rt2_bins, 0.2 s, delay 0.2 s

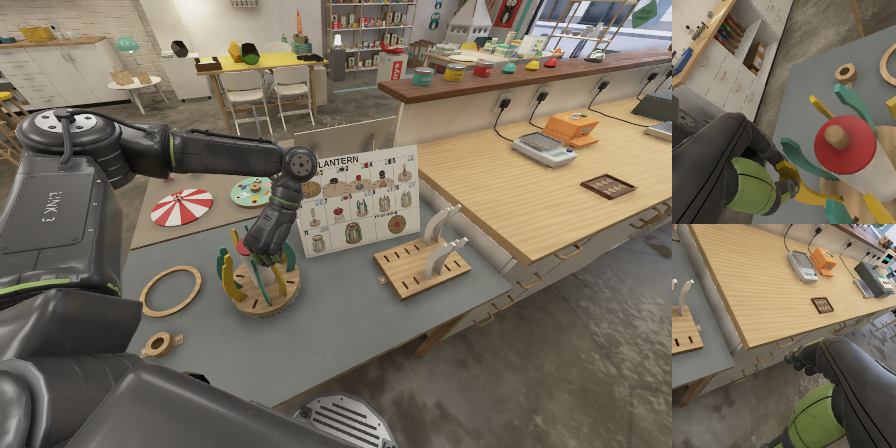R 351 -341 1196, 1 0 -100, 97 -25 1, 96, tips 15 -12 123, 21 106 124, 4 106 125, -13 107 122, -28 104 102. L 333 251 992, -6 0 -100, 95 -29 -6, 0, tips 15 -39 124, 16 -54 126, 6 -45 63, -10 -43 56, -22 -42 51. Base. Head 17 46. Camera 99 23 1407, 67 21 -72, 30 -96 0

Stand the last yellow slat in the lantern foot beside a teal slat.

0 128 128 128 128 128 128 0 128 128 128 128 128 128 128 128 128 128 128 128 128 128 128 128 128 125 128 128 128 255 128 128 128 128 128 128 128 128 128 128 128 128 128 128 128 128 128 128 128 128
